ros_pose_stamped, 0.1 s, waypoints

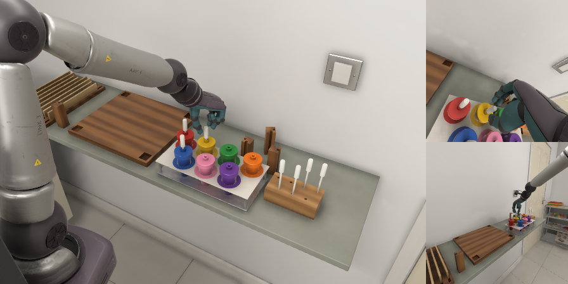R 507 -214 149, 1 0 -100, 82 -57 1, 26, tips 15 27 124, 23 67 126, 7 67 125, -10 41 65, -21 39 59. Base. Camera -289 -422 762, 76 18 -63, 23 -97 -1
pose: {position: {x: 0.5073, y: -0.2138, z: 0.1492}, orientation: {x: 0.886, y: 0.463, z: 0.007, w: 0.002}}
gripper: {position: 0.0256}
thumb: {thumb_x: 0.0150, thumb_y: 0.0266, thumb_z: 0.1242}
index: {index_x: 0.0234, index_y: 0.0674, index_z: 0.1259}
middle: {middle_x: 0.0066, middle_y: 0.0671, middle_z: 0.1254}
ring: {ring_x: -0.0102, ring_y: 0.0407, ring_z: 0.0652}
little: {little_x: -0.0213, little_y: 0.0393, little_z: 0.0593}
base: {forward: 0.0000, left: 0.0000, turn_left: 0.000}

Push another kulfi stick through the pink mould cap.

pose: {position: {x: 0.4978, y: -0.2357, z: 0.1777}, orientation: {x: 0.886, y: 0.464, z: 0.006, w: 0.001}}
gripper: {position: 0.0272}
thumb: {thumb_x: 0.0150, thumb_y: 0.0257, thumb_z: 0.1239}
index: {index_x: 0.0234, index_y: 0.0673, index_z: 0.1259}
middle: {middle_x: 0.0066, middle_y: 0.0676, middle_z: 0.1256}
ring: {ring_x: -0.0103, ring_y: 0.0407, ring_z: 0.0653}
little: {little_x: -0.0216, little_y: 0.0393, little_z: 0.0589}
base: {forward: 0.0003, left: 0.0005, turn_left: 0.000}
